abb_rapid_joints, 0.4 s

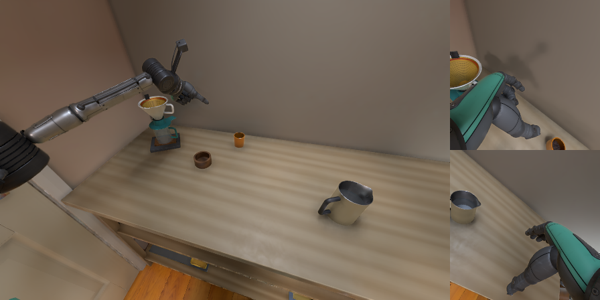R joints 54 132 -46 129 112 -43 8, 364 -432 231, 0 0 -100, 100 0 0, 96, tips 15 -12 123, 21 106 124, 4 106 125, -13 107 122, -28 104 102. L joints 87 56 -71 87 51 -57 106, 705 289 230, 52 -50 -69, -62 -78 9, 52, tips 15 -1 124, 15 -92 126, 6 -43 74, -10 -40 66, -21 -39 59. Torso joints 238. Base. Head 15 33. Camera 144 24 479, 73 23 -64, 26 -96 -4
T_ROB_R: MoveAbsJ [53.6,131.7,-45.5,128.8,111.8,-42.7,8.3], vmax, fine, tool0;
T_ROB_R: g_MoveTo 96.0;
T_ROB_R: Set_thumb [14.9,-12.0,123.1];
T_ROB_R: Set_index [21.1,105.6,124.2];
T_ROB_R: Set_middle [3.9,106.3,125.3];
T_ROB_R: Set_ring [-12.5,106.7,121.6];
T_ROB_R: Set_little [-28.2,104.3,102.2];
T_ROB_L: MoveAbsJ [86.8,55.8,-70.7,87.2,50.9,-57.3,106.2], vmax, fine, tool0;
T_ROB_L: g_MoveTo 52.0;
T_ROB_L: Set_thumb [14.6,-0.7,124.4];
T_ROB_L: Set_index [14.8,-91.9,125.6];
T_ROB_L: Set_middle [6.5,-43.4,73.9];
T_ROB_L: Set_ring [-9.6,-40.3,65.5];
T_ROB_L: Set_little [-21.2,-39.0,59.5];
Set_torso [237.6];
Set_base [0.0,0.0,0.0];
Set_head [15.5,32.5];

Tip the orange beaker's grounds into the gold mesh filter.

T_ROB_R: MoveAbsJ [53.7,131.7,-45.5,128.8,111.8,-42.7,8.3], vmax, fine, tool0;
T_ROB_L: MoveAbsJ [75.8,51.6,-71.8,90.0,32.8,-45.7,121.5], vmax, fine, tool0;
T_ROB_L: g_MoveTo 51.6;
T_ROB_L: Set_thumb [14.6,-0.8,124.4];
T_ROB_L: Set_index [14.9,-92.2,125.6];
T_ROB_L: Set_middle [5.7,-43.3,73.9];
T_ROB_L: Set_ring [-9.6,-40.4,65.5];
T_ROB_L: Set_little [-21.0,-38.9,59.5];
Set_base [0.0,0.2,0.0];
